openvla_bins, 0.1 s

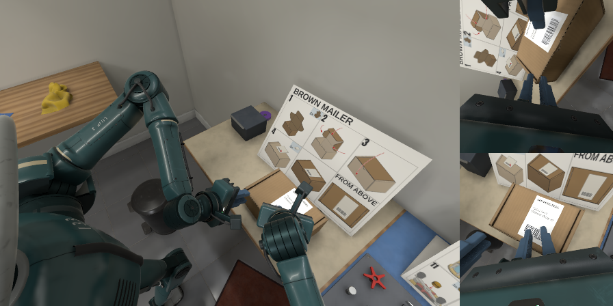R 144 156 554, 25 6 97, 94 24 -26, 18. L 37 122 591, 65 0 76, -37 88 31, 14. Base. Camera 1502, -5 -63 -77

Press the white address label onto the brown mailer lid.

128 131 136 128 128 127 42 118 120 132 119 119 125 33 128 128 128
